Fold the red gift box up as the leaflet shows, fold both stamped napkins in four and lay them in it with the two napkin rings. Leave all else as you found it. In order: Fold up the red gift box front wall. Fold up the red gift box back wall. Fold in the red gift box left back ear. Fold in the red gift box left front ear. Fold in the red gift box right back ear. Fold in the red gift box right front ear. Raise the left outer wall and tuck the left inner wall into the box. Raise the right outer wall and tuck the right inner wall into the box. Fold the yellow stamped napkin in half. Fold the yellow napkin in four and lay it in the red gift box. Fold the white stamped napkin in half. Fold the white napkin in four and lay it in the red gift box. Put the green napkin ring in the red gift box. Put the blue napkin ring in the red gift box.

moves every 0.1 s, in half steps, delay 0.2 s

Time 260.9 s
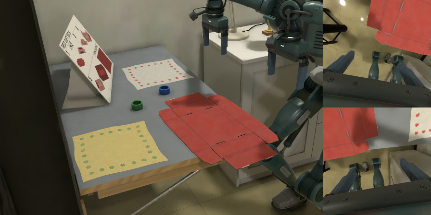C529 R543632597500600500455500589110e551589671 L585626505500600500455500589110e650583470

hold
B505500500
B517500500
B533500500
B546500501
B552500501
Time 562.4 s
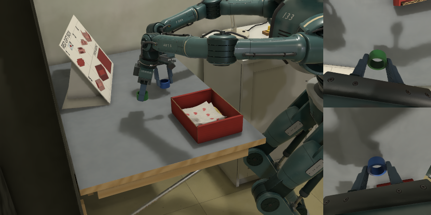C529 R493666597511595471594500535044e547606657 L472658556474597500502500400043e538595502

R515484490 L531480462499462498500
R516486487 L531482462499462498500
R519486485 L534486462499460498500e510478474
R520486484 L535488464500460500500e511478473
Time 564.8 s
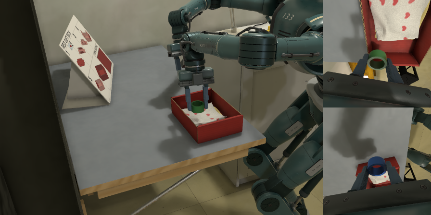C529 R515650580510595471594501535044e549597660 L521653517504597475599500515043e554585467

R506496495 L516504495500484500500
L507502497500492500500
hold
hold
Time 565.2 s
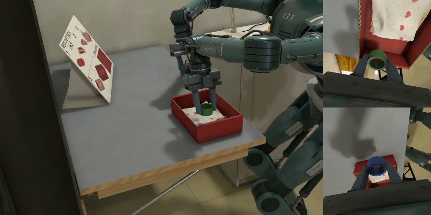C529 R517649579510595471594500535044e549596659 L527655515509597475594500534043e556586464

hold
L500506500
L500512500
L500524500
L499534498
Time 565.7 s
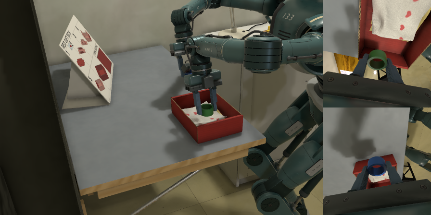C529 R518649578510595471594500535044e549596659 L527655515509596475594500535043e556586464

L497540497
L497542497
L499540498
L499536498e494512505
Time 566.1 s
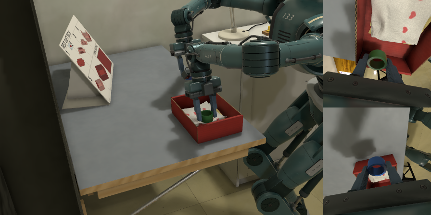C529 R518649578510595471594500535044e549596659 L527663515509596475594500535043e554590464

L499530498e495508504
L502526499e497506503
L502522499
L500516500
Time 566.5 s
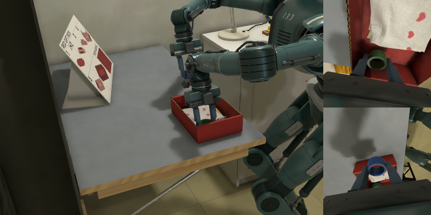C529 R518649578510595471594500535044e549596659 L527670514509596475594500535043e553593465

L500512500
hold
L500502500
hold
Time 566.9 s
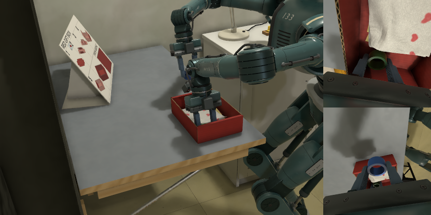C529 R518649578510595471594500535044e549596659 L527674514509596475594500535043e553594465

hold
L500500500500500500506
hold
hold
hold
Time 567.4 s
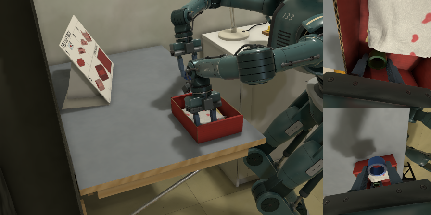C529 R518649578510595471594500535044e549596659 L527674514509596475594500535049e553594465

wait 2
L500494500
L498486501
L498474501
L500464503
L500454503
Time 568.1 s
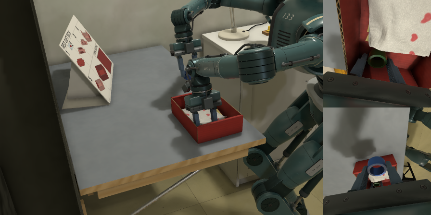C529 R518649578510595471594500535044e549596659 L527672515509596475594500535049e553593465

R502500499 L498448501500500500503
R505502491 L499446498
R509502480 L499446496500500500503
R517504461 L501448486
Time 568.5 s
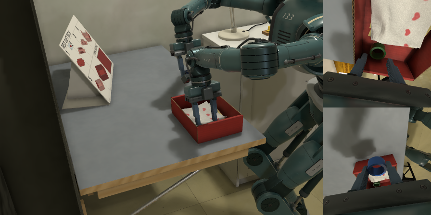C529 R518649578510595471594500535044e549596659 L527663515509597475594500535052e554589464

R523504446 L504452473503500500500e530478473
R527506435 L508464452507500502500
R529506430 L514476435511500504505
R530506429 L516484425511500504500
